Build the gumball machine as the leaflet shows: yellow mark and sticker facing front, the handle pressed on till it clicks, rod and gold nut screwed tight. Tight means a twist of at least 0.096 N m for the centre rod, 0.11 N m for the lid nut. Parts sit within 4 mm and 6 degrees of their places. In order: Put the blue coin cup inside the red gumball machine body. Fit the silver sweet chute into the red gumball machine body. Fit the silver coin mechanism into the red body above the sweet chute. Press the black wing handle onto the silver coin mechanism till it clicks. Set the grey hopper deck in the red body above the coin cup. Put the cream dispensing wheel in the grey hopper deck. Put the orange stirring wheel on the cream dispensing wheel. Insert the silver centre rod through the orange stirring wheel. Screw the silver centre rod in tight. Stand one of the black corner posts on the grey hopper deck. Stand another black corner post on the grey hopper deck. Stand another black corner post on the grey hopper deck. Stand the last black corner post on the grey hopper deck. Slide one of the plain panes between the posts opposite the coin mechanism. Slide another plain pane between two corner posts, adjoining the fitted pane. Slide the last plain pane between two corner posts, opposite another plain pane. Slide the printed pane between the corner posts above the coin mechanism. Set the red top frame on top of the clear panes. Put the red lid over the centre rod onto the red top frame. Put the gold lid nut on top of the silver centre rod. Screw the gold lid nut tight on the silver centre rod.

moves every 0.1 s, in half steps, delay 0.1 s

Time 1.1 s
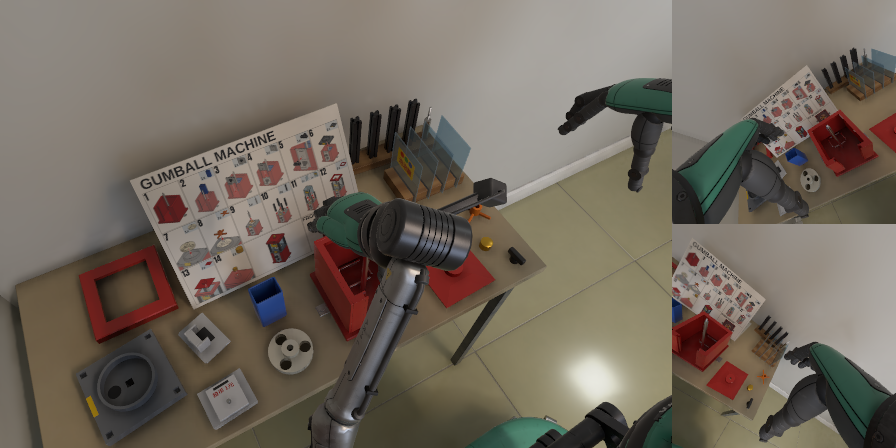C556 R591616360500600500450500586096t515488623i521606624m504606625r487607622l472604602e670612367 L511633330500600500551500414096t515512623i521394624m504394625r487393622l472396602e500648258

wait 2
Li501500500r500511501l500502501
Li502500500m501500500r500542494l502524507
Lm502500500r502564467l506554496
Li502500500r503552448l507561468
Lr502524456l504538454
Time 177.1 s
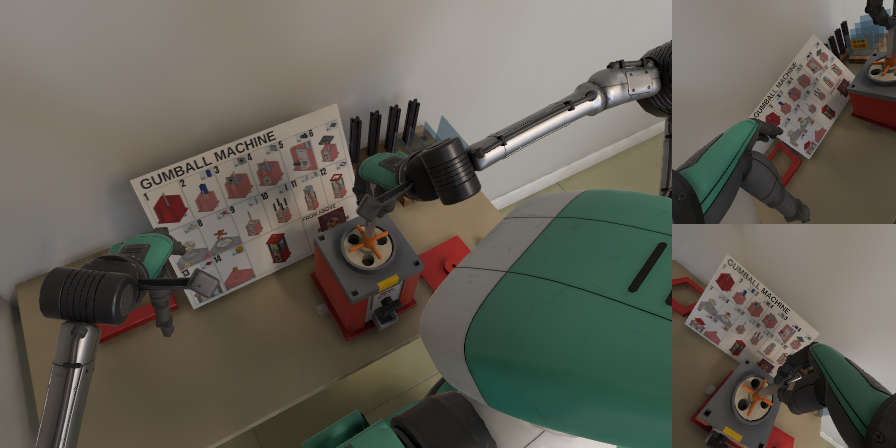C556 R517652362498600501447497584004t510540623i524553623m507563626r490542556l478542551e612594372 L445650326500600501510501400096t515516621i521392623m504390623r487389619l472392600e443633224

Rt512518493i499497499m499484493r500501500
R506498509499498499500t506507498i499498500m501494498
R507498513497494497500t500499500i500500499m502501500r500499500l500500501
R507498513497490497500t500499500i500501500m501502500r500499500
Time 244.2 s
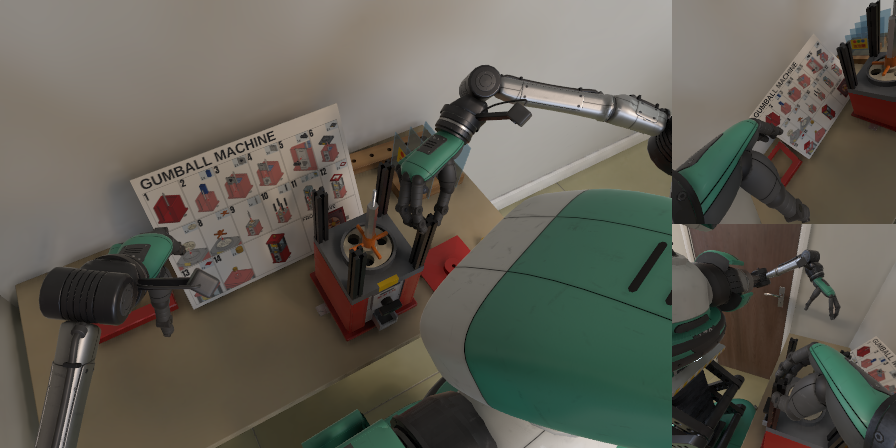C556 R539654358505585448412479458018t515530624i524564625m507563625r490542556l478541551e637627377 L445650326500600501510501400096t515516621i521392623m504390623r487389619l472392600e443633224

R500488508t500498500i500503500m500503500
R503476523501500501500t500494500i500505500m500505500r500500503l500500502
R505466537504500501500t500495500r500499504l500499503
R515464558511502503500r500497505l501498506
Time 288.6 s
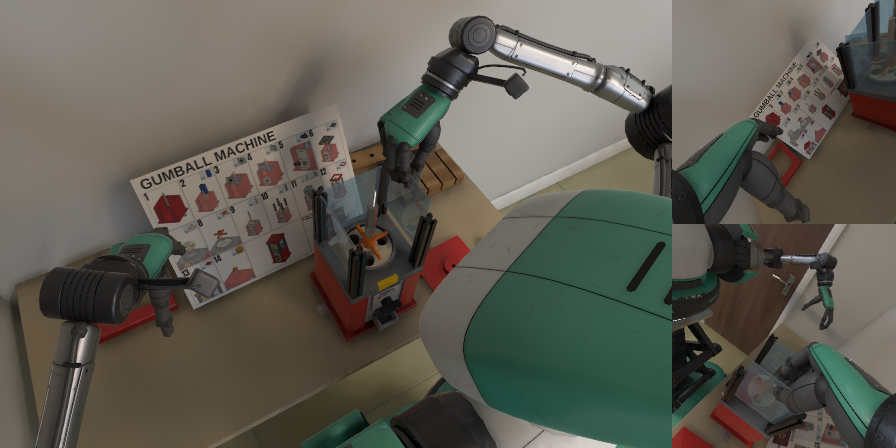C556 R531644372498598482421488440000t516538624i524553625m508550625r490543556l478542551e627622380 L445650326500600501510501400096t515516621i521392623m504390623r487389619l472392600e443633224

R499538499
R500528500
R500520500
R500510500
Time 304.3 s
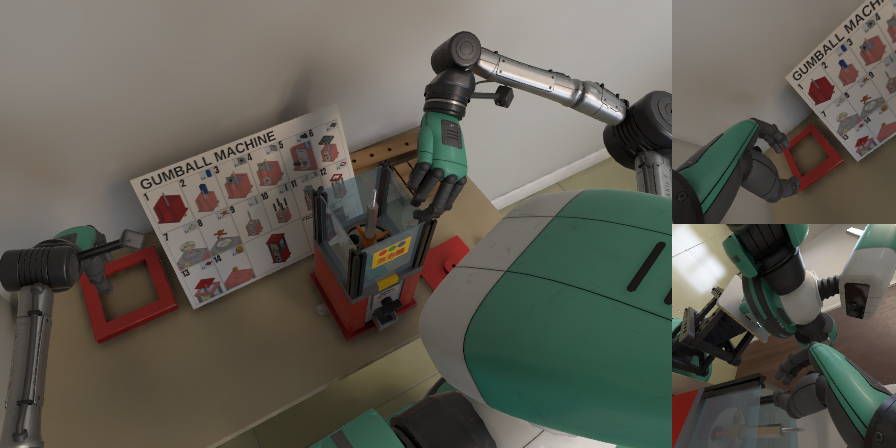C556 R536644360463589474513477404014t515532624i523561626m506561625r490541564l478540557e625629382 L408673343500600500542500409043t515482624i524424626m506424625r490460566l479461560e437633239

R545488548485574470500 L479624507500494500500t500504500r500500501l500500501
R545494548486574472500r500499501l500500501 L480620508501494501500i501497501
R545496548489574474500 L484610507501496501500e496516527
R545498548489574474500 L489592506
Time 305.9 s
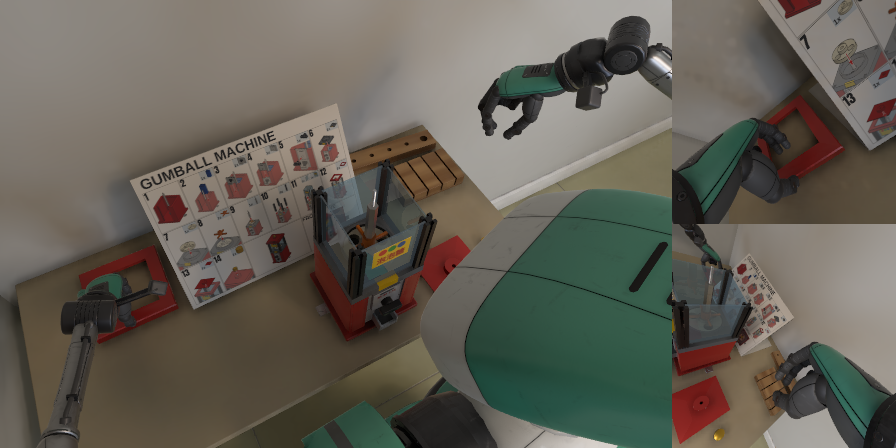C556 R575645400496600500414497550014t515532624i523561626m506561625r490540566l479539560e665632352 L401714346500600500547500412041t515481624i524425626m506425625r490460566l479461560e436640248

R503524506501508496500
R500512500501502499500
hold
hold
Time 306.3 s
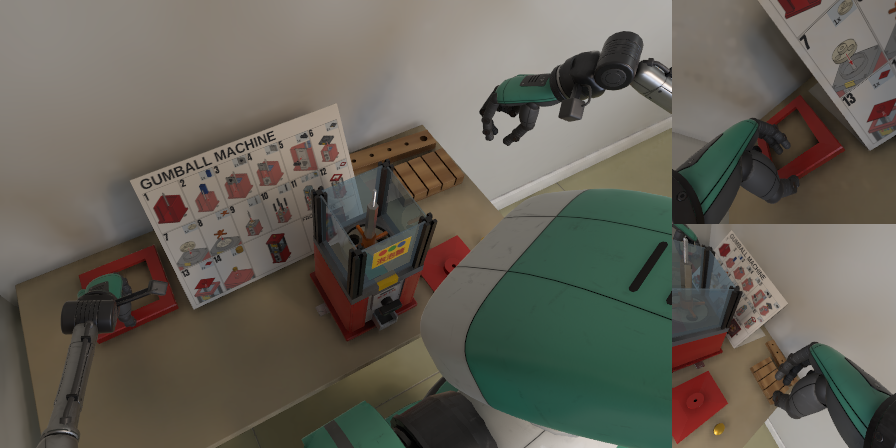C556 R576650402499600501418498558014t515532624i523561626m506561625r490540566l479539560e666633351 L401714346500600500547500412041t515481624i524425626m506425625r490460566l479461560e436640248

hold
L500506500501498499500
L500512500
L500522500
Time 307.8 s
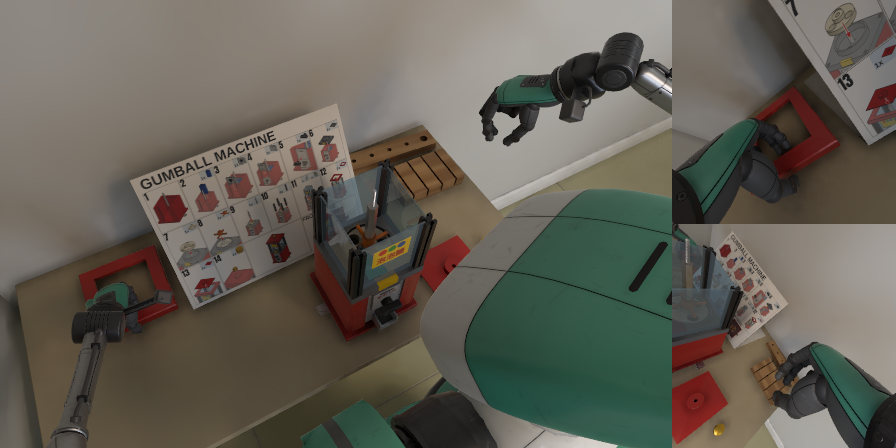C556 R576651402498600501418498558014t515532624i523561626m506561625r490540566l479539560e666633350 L401723346501600501549501413041t515481624i524425626m506425625r490460566l479461560e436643250

Lt500488500i500513500m500512500
Lt500487500i500512500m500512500
Lt500495499i499503499m500502499r500500499l500500499
Lt501485495i498506497m500505497r500500497l500500498
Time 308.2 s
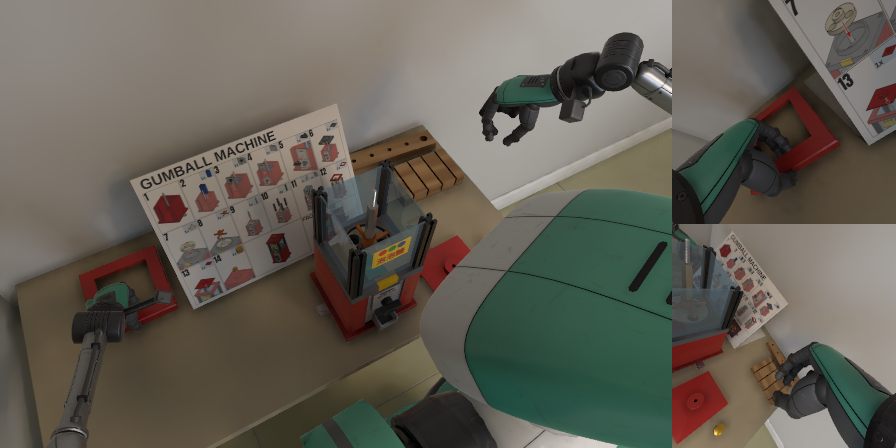C556 R576651402498600501418498558014t515532624i523561626m506561625r490540566l479539560e666633350 L401723346501600501549501413023t515473625i524435626m506435626r490460566l479461560e436643251

Lt502474490i498511495m499510494l501500497
Lt503471488i498514495m499513494r500500497
Lt503472489i498515495m499514494r500500497l501499497
L500492500r500500497
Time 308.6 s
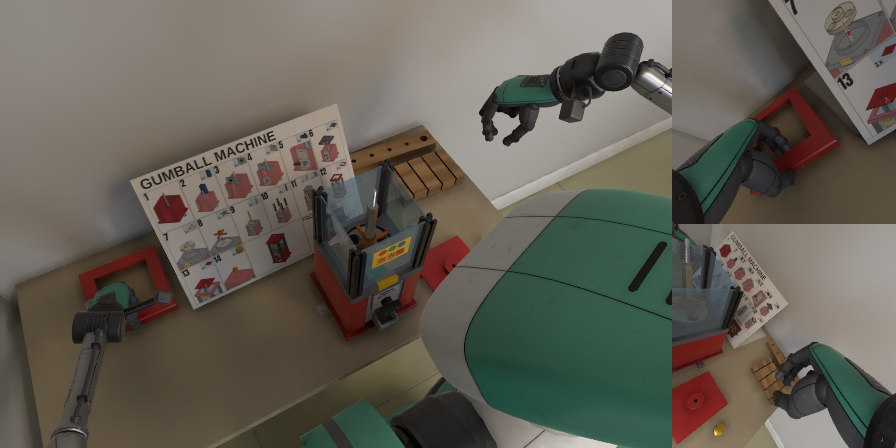C556 R576651402498600501418498558014t515532624i523561626m506561625r490540566l479539560e666633350 L401724346501600501549501413021t515471624i524435625m506435625r490460563l479461557e436643251

L500484500r500500497l501500498
L501466496r500500497l500500498
L504448490
L509424486t503473490i498516495r500499497l500500498
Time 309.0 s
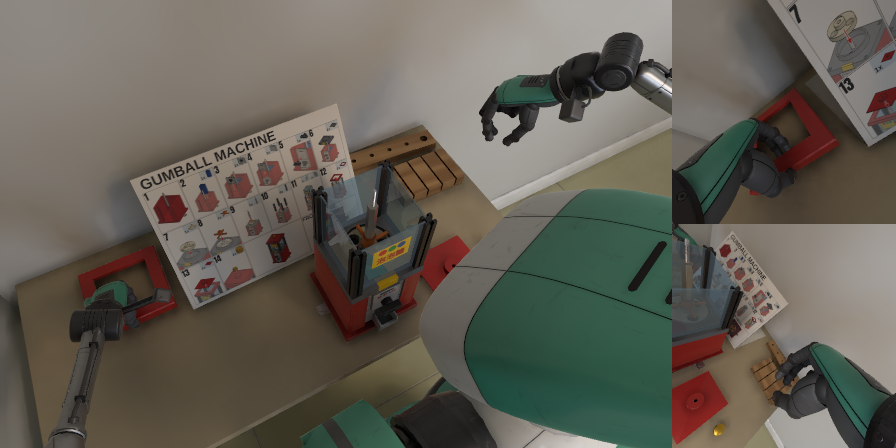C556 R576651402498600501418498558014t515532624i523561626m506561625r490540566l479539560e666633350 L401721346501600501549500413021t515471624i523434625m506434625r490460560l479460555e436642249

L513406479
L516392473500502500500l500499498
L519384468
L521382465r500499499
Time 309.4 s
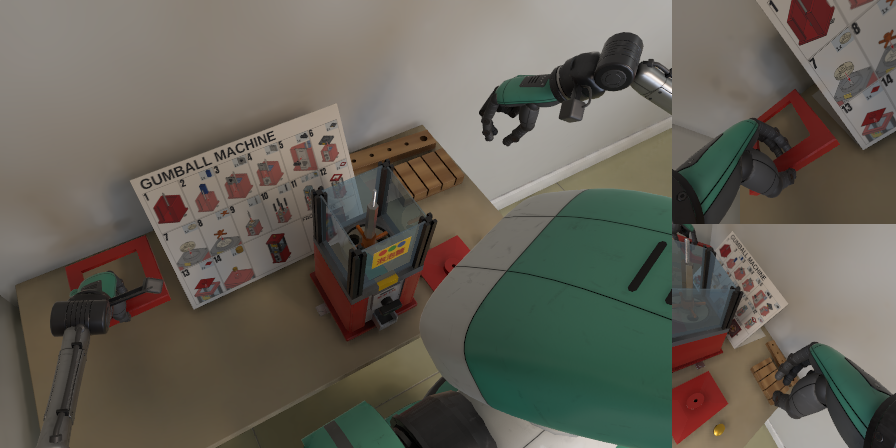C556 R576651402498600501418498558014t515532624i523561626m506561625r490540566l479539560e666633350 L403703341501600501548501413021t515470624i523434625m506434625r490459557l479460552e437638240

L521380465
L521380465
L523380466500502500500r499499499l500499499
L523380466
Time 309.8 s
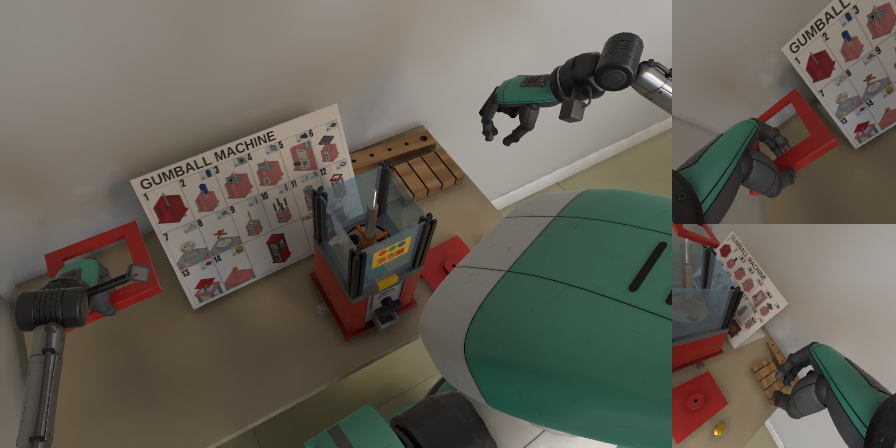C556 R576651402498600501418498558014t515532624i523561626m506561625r490540566l479539560e666633350 L408678334501600501548501412021t515470624i523434625m506434625r490458557l478459551e440634231

L523380466
L523380463
L524380465
L523380466500502500500
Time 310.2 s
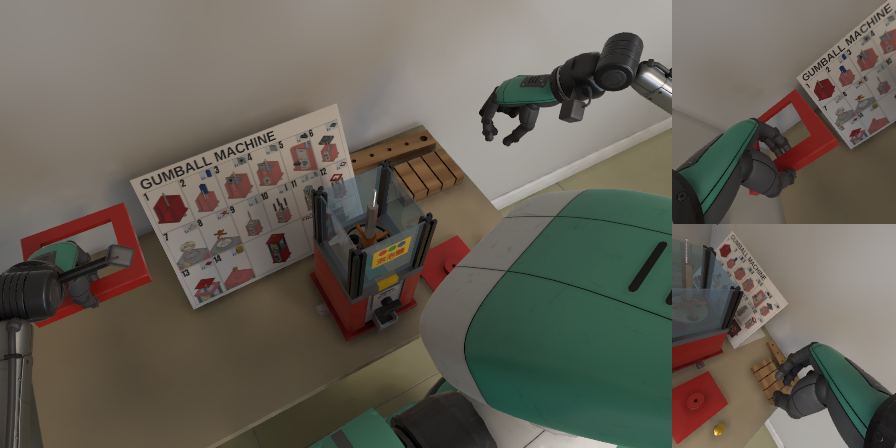C556 R576651402498600501418498558014t515532624i523561626m506561625r490540566l479539560e666633350 L413654327501600501547501412021t515470624i523434625m506434625r489458556l478458551e441632227

L526386466500504500500
L540400472500512500500
L557420481500520500500
L579446492501532499500
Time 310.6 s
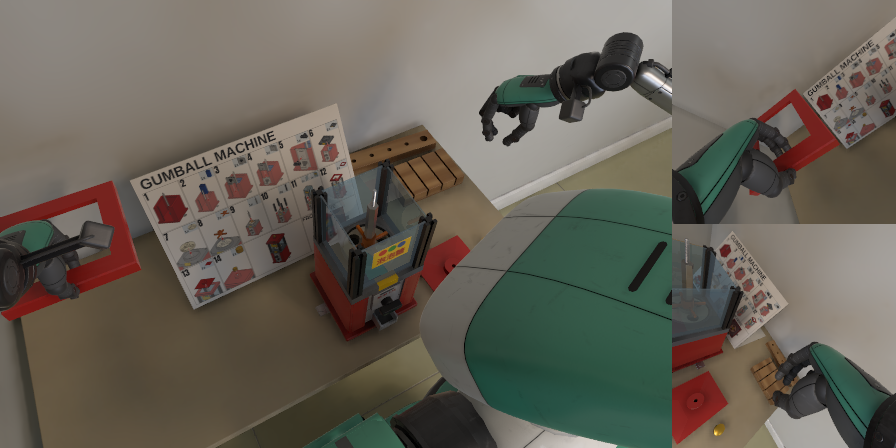C556 R576651402498600501418498558014t515532624i523561626m506561625r490540566l479539560e666633350 L419632320500600502543501410021t515470624i523434625m505434625r489458556l478458551e441630228

L599468501501542499500
L616486507501552499500e503492500
Re499504501 L622494509501556499500e500490503
L626496511501556496500t502474490r500499500e497490508
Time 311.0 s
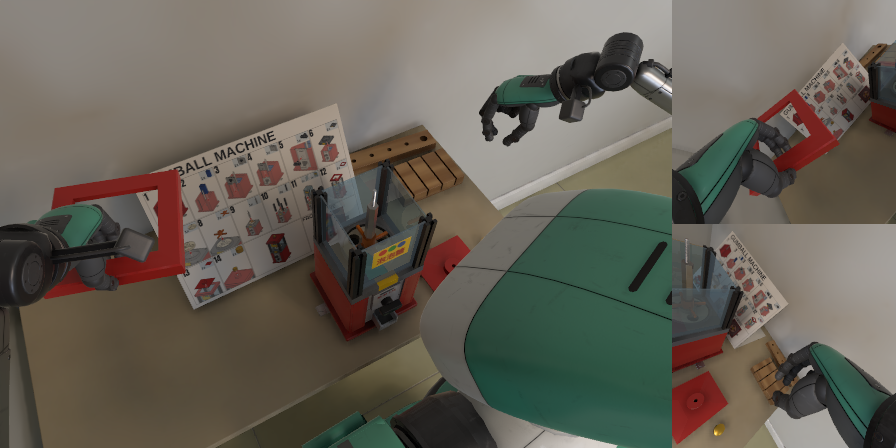C556 R576651402498600501418498558014t515532624i523561626m506561625r490540566l479539560e666632350 L438624319501600502517502401021t515470624i523434625m505434625r489458556l478458551e441628229

L624498512501556496500e494490520
L624498512503558497500e493484527
L624500512503558497500e491484534
L622500515503556497500e490480544
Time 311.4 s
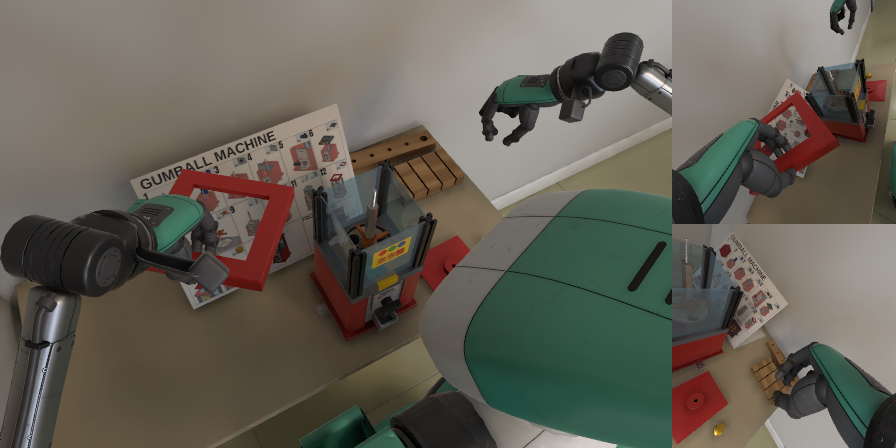C556 R576651402498600501418498558014t515532624i523561626m506561625r490540566l479539560e666633351 L464624321502600502477502403021t515471624i524434625m505434625r490457556l478458551e440626232

L616504523503554497500e490476555
L600508542503554497500e490474569
L584516560503550497500
L564526582503546497500
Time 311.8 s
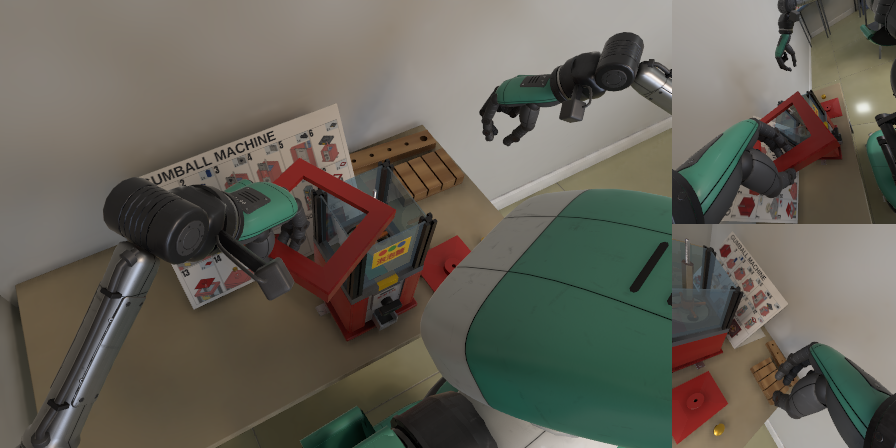C556 R576650402498600501418498558014t515532624i523561626m506561625r490540566l479539560e666633351 L487625326503600502441504419021t515471624i524435625m505434625r490457556l478458551e438620244

L550532599503544497500
L536538599504538496500
L528540588504532496500e511504588
L521540564503524497500
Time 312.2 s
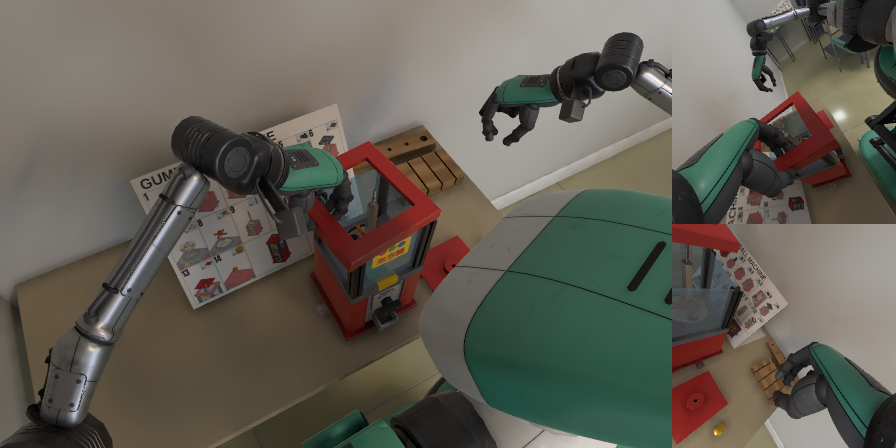C556 R576651402498600501418498558014t515532624i523561626m506561625r490540566l479539560e666633351 L498631345505600502419505441021t515471624i524435625m505434625r490457556l478458551e438619266

L515542541504516499500
L507540521
R500498500 L503532509
L500524500
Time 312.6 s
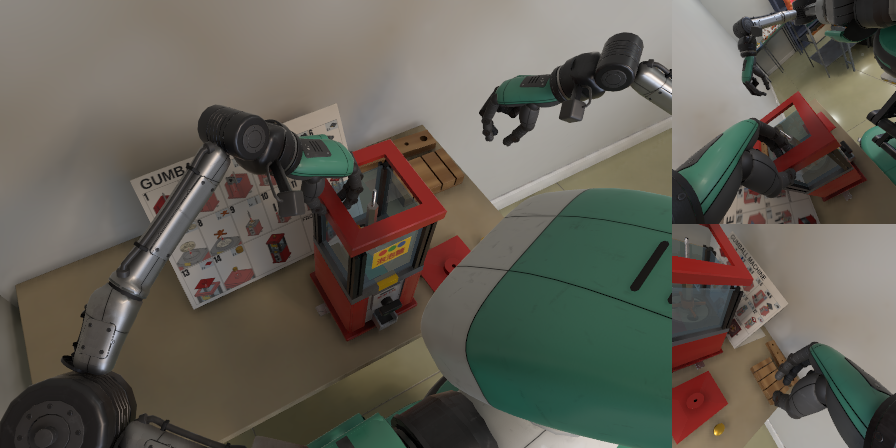C556 R576651402498600501418498558014t515532624i523561626m506561625r490540566l479539560e666633350 L501639355506600503412507452021t515471624i524435625m505434625r490457556l478458551e439621276

L500514500
L500506500
hold
hold
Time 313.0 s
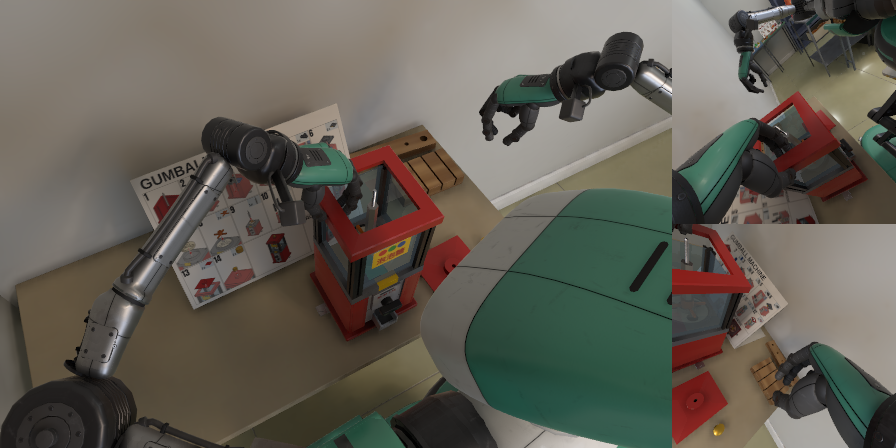C556 R576650402498600501418498558014t515532624i523561626m506561625r490540566l479539560e666633351 L501643355506600503413507452021t515471624i524435625m505434625r490457556l478458551e439623275

hold
hold
hold
L500498497
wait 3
L501500499500502497500
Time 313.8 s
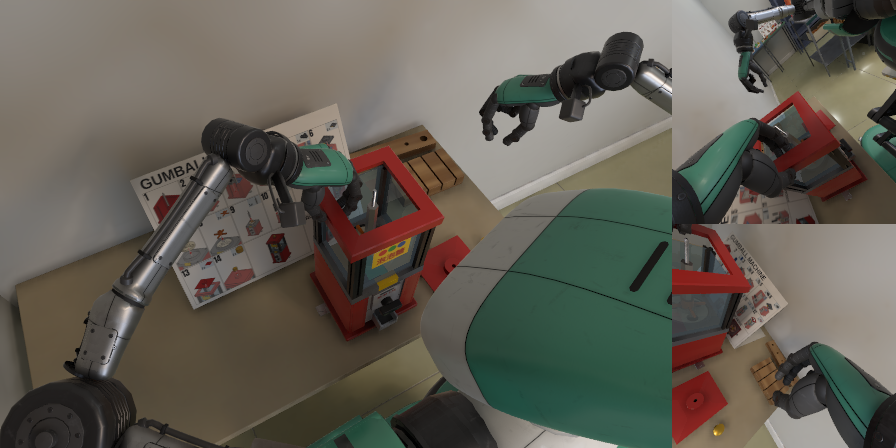C556 R576650402498600501418498558014t515532624i523561626m506561625r490540566l479539560e666633351 L501643355506600503413507452021t515471624i524435625m505434625r490457556l478458551e439623275

L503502500500502494500
L501506501501500493500
L501508501501498493500
L503510500501500493500
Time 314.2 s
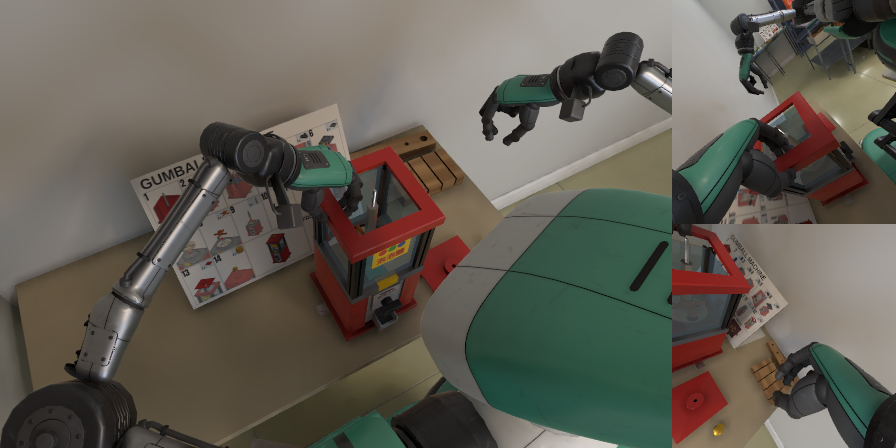C556 R576650402498600501418498558014t515532624i523561626m506561625r490540566l479539560e666633351 L501644355509599504413510452021t515471624i524435625m505434625r490457556l478458551e438624275

L503510497501500493500
L501510499
L500510500
L500510500
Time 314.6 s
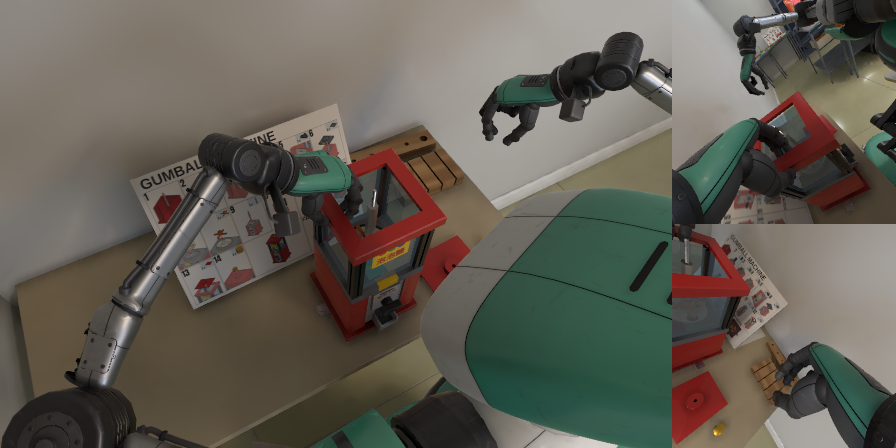C556 R576650402498600501418498558014t515532624i523561626m506561625r490540566l479539560e666633351 L502647355513599504413513452021t515471624i524435625m505434625r490457556l478458551e438626273

L501510499
L501510499
L500508500
L500504500
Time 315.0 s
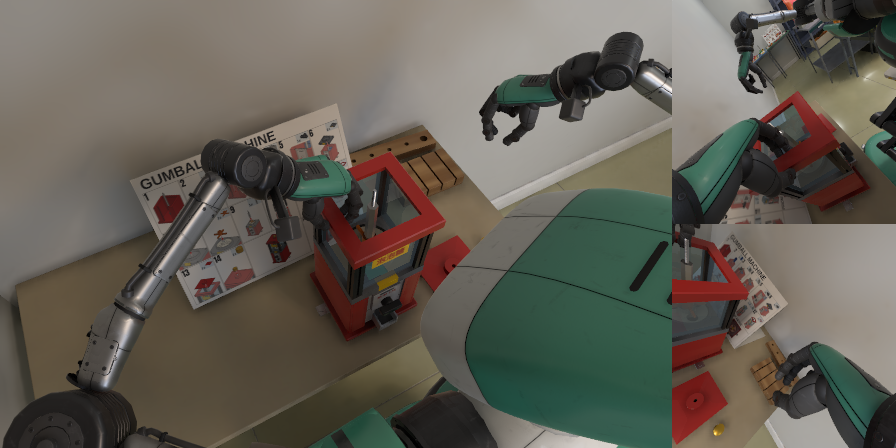C556 R576650402498600501418498558014t515532624i523561626m506561625r490540566l479539560e666633351 L502649355513599504413513452021t515471624i524435625m505434625r490457556l478458551e437627273

hold
hold
R499514496500492500500t500495500i500505499m500506500 Lt501485496i499509498m500509497
R497530489500482500500t500489500i500511499m500511500 L500502500t500499500i500501500m500501500
R495550477500466500500t500484500i500516500m500516500 Lt500501500i500499500m500499500
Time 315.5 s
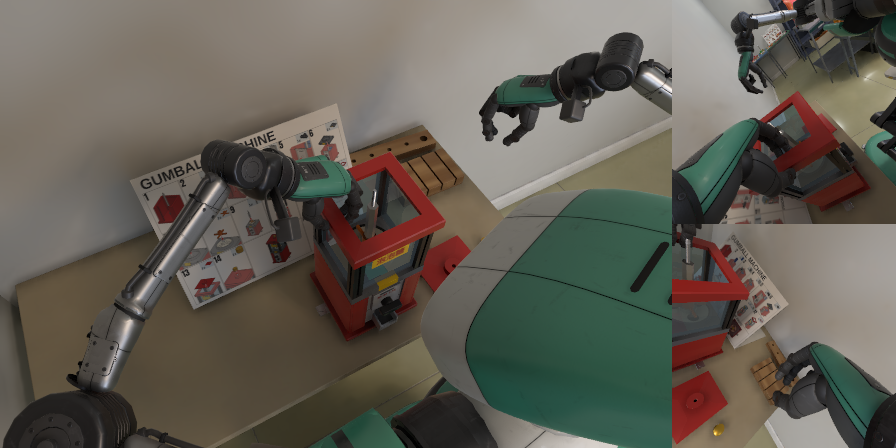C556 R576651402498600501417498556016t515531624i523562625m506562625r490540566l479539560e666633350 L502649355513599505413513452021t515471624i524434626m505434625r490457556l478458551e437627273

R492566469500452500500t501484500i500515500m500515500 L500500500t500501500i500499500m500498500
R488584462500438500500 L500496500t500501500i500498500m500498500
R485596456500430500500 L499488499t500502500i500497500m500498500e501486499
R485602453500426500500 L490476496500496500500t500507500i500493500m500494500r500501502l500501501e500484492
